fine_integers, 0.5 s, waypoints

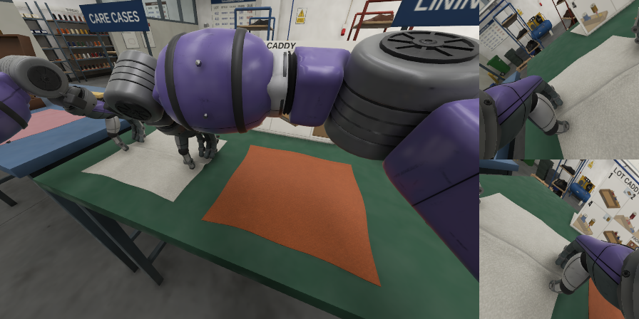R 560 144 20, 0 0 -100, 95 -30 0, 36, tips 15 21 124, 21 72 125, 4 72 126, -12 73 122. L 627 365 19, 0 0 -100, -95 30 0, 36, tips 15 -21 124, 21 -72 125, 4 -72 125, -12 -73 122. Base. Camera 234 7 270, 80 6 -60, 8 -100 0
56042,14369,1977,25332,18581,15,3584,1518,2130,12436,2090,7231,12547,426,7199,12553,-1240,7299,12180,62658,36495,1864,18571,-25338,27,3620,1530,-2113,12409,2097,-7237,12522,408,-7229,12494,-1243,-7283,12167,0,0,0

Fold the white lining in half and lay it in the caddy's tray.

55886,14314,1509,25329,18579,22,2478,1525,2747,12436,2089,6594,12548,427,6534,12557,-1239,6661,12180,62548,36585,1570,18571,-25341,31,2670,1530,-2610,12409,2097,-6825,12522,409,-6813,12495,-1242,-6645,12167,1,-14,0
